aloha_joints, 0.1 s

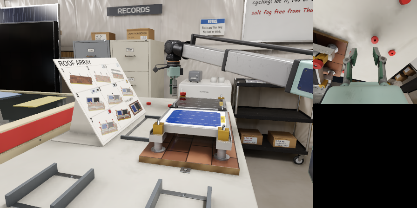R joints -59 99 221 221 0 -100 116, 506 763 967, 0 -1 -100, 84 54 -1, 44. Torso joints 557. Base. Camera -542 378 1157, 89 41 -22, 42 -91 0
[-1.032, 1.735, 0.221, 0.221, 0.000, -1.742, 2.028, 0.46, 0.557, 0.000, 0.000, 0.000]

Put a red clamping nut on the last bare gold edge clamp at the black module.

[-1.021, 1.702, 0.234, 0.234, -0.002, -1.704, 2.018, 0.46, 0.557, 0.000, 0.000, 0.000]
